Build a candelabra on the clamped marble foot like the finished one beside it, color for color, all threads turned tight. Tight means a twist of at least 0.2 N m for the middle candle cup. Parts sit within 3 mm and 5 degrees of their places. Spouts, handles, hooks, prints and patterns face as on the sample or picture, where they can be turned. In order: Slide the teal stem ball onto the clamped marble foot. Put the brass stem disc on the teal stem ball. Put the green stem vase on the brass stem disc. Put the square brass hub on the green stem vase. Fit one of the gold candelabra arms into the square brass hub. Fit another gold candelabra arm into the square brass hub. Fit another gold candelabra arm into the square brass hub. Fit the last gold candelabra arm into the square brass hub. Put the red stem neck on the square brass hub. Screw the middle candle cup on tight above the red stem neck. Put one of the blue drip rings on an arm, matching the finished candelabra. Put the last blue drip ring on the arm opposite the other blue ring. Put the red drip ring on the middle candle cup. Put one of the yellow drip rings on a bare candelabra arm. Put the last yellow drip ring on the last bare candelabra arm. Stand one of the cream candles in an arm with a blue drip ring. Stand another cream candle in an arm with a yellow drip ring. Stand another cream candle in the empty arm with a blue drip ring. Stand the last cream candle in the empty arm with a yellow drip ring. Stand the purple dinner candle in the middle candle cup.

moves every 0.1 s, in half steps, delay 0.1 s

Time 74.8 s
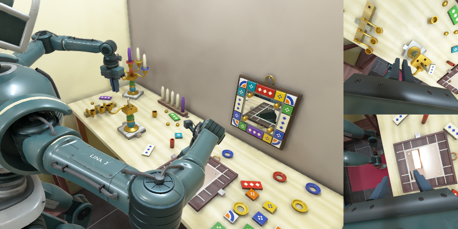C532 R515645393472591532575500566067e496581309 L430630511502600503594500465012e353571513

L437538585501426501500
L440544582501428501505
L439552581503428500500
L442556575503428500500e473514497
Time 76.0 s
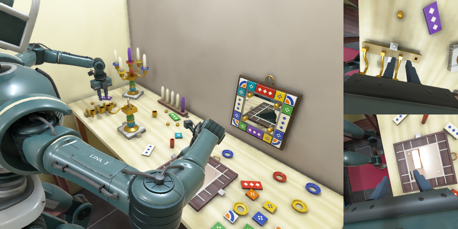C532 R515645393472591532575500566067e496581309 L402665548495600504576501565028e343584512

hold
hold
hold
L500510500
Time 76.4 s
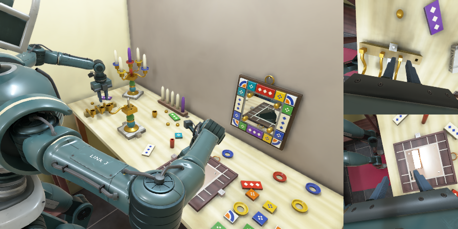C532 R515645393472591532575500566067e496581309 L402666548496600504576500566028e343584512

L499518499
L500530497501500501500
L501536499
L500530500
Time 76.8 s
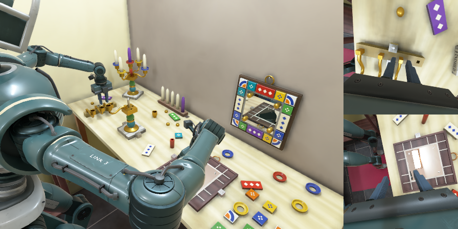C532 R515645393472591532575500566067e496581309 L402671548495600505575500566028e344586512

L500520500
hold
hold
L500500500500500500472
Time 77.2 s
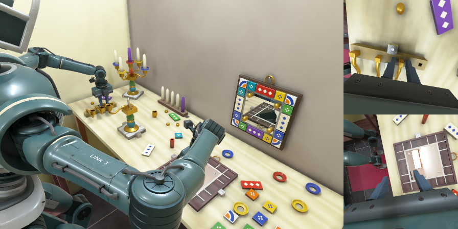C532 R515645393472591532575500566067e496581309 L402674548495600505576500566028e345587512

hold
hold
hold
hold
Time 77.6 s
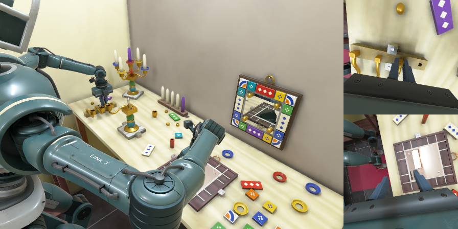C532 R515645393472591532575500566067e496581309 L402674548495600505576500565011e345587512

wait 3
L500486500e497486500
L500470500
L500448500
L501430499
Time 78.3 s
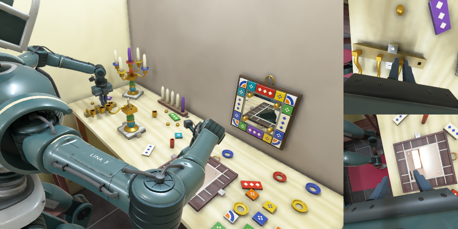C532 R515645393472591532575500566067e496581309 L402670548495600505576500566011e343584512

L509406492
L516388482
L527384470499500499500
L537386458e504460499
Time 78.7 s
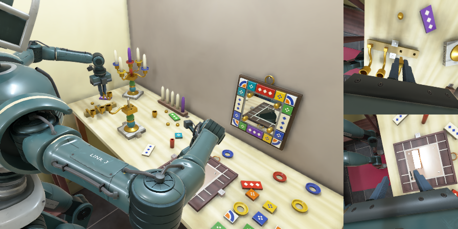C532 R515645393472591532575500566067e496581309 L405649545495600505576500566011e340578512

L549396444497500500500e518456499
L556408434497500500500
L567420425496500498500
L570434419
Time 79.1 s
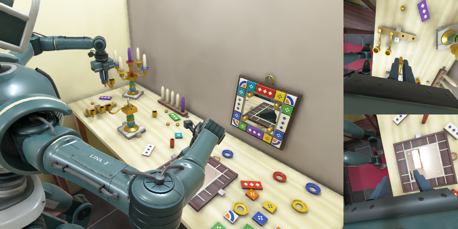C532 R515645393472591532575501566067e496581309 L416627533496600504575500566011e346569512

L577446413
L580458410499500499500e567474496
L582474406497500497500e574476492
L583490404e578482488
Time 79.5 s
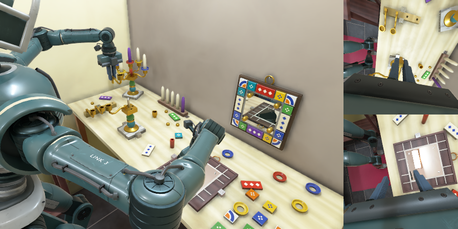C532 R515645393472591532575500566067e496581309 L433616514497600503575500566011e361564511

L583510407497500497500e586492484
L580528410e583502481
L562550426e569514483
L546564447
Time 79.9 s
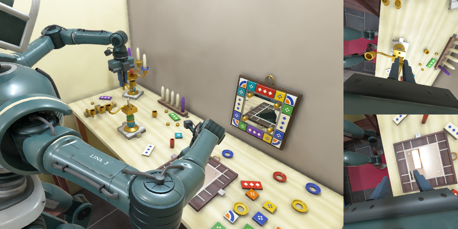C532 R515645393472591532575500566067e496581309 L450620494498600502575500566011e379564507

L525558471
L510544491
L501528499
L500516500
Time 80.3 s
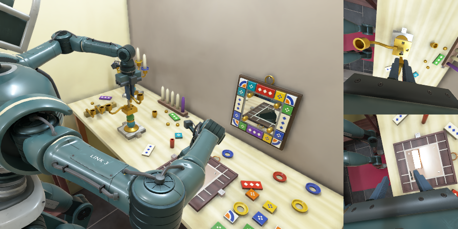C532 R515645393472591532575500566067e496581309 L455631488498600502575500566011e384569506

hold
hold
hold
L499510499499500499500
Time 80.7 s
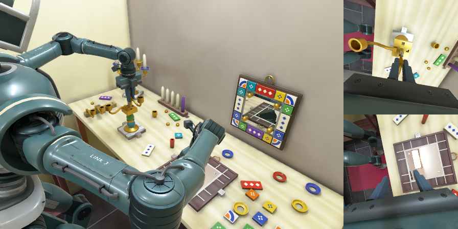C532 R515645393472591532575500566067e496581309 L455633488498600502575500566011e384569506

L499522499
L499528499
L500526500
L500524500
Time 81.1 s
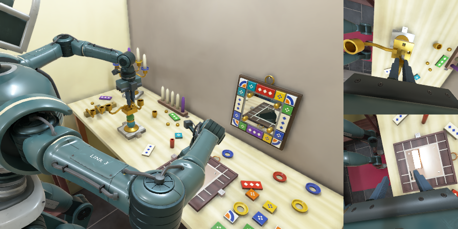C532 R515645393472591532575500566067e496581309 L455638488499600501575500566011e384572507

L500524500
L500526500
L500528500e504506499
L499530501
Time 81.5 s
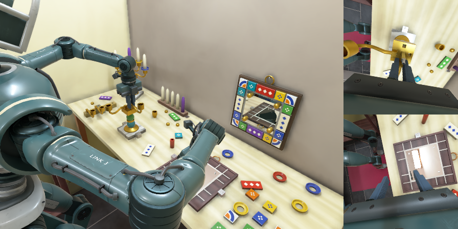C532 R515645393472591532575500566067e496581309 L455643488499600501575500566011e384574507

L499530501
L499536501
L499544501
L499546501
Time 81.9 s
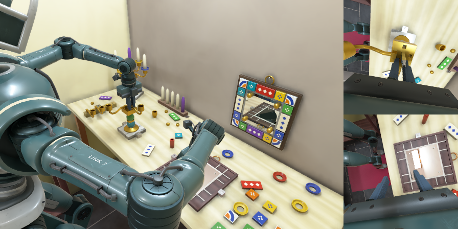C532 R515644392472591532575500566067e496581309 L455644488499600502575499566011e385574507

hold
hold
L499534501
L499522501
L499510501
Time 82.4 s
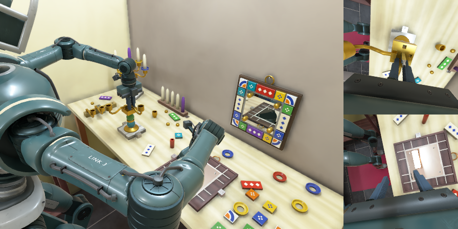C532 R515645392472591532575500566067e496582309 L455644488499600502575499566011e384574507

L499500501
L499498501
L500500500500500500512
hold
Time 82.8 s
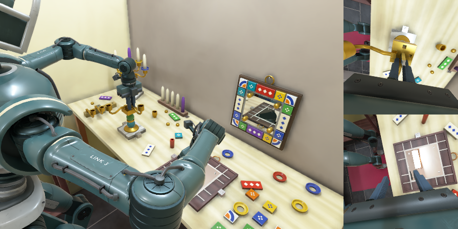C532 R515645393472591532575500566067e496582309 L455644488499600501575500566013e384574507

hold
hold
L499496499
L500484500
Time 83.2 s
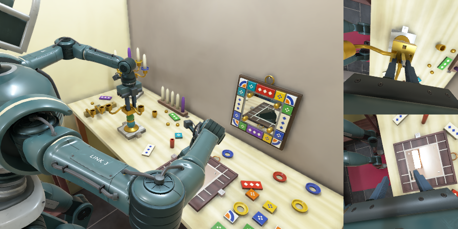C532 R515645393472591532575500566067e496582309 L455643488499600501575500566023e384574507

L500468500
L500450500
L499436501e497466497
L499434501e494464497
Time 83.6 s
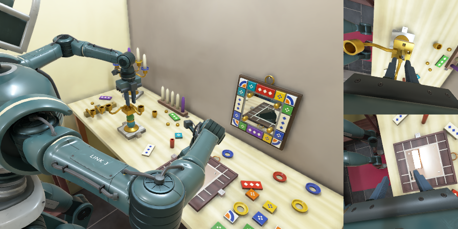C532 R515645393472591532575500566067e496581309 L455633488499600502575500566023e383569507

L494440505e489472500
L475460520e471482507
L453482538e451490515
L428502558
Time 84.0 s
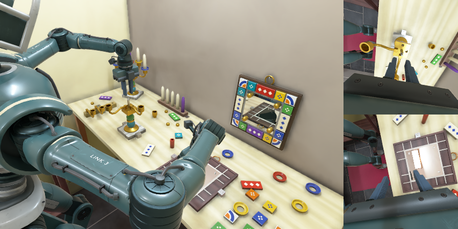C532 R515645393472591532575500566067e496581309 L449624492499600502575500566023e377565508

L411516574501500501503
L403528581
L400534581
L403540578501500501500e405518503
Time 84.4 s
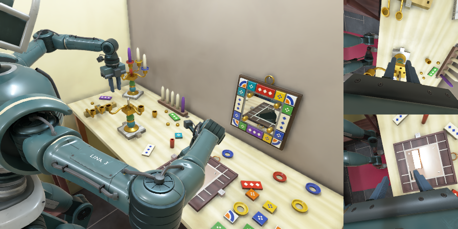C532 R515645393472591532575500566067e496581309 L429629509499600502575500566026e355570512

L403546578503500503500
L408552577503500503500
L408560574503500503503
L414566571
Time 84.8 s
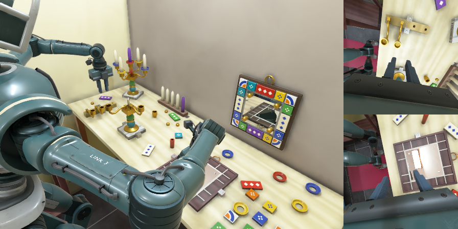C532 R515645393472591532575500566067e496581309 L409640525497600503575500566029e337575511

L418574567501500501500
L433582557
L449584542501500501500e483518496
L471570524e500510500
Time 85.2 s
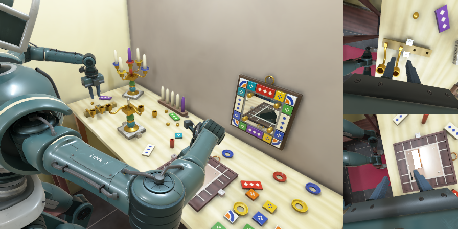C532 R515645393472591532575500566067e496581309 L393658538496600504576501566029e329580509

L490550509
L499530501
L500516500
hold
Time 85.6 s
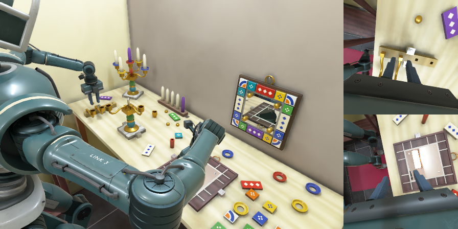C532 R515645393472591532575500566067e496581309 L392666539496600504575500566029e330582509

hold
hold
L500518500501500501500
L500536500
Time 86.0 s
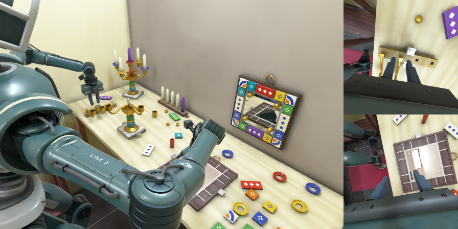C532 R515645393472591532575500566067e496581309 L392667539495600505575500566029e331582510

L500540500
L500532500
L500518500
L500506500
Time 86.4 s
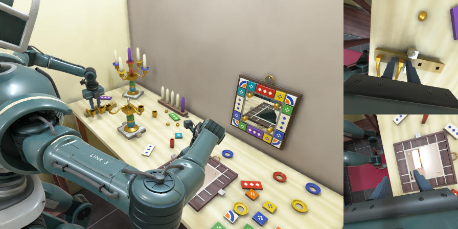C532 R515645393472591532575500566067e496581309 L392674539495600505576501566029e333585510

hold
L500500500500500500471
hold
hold
hold
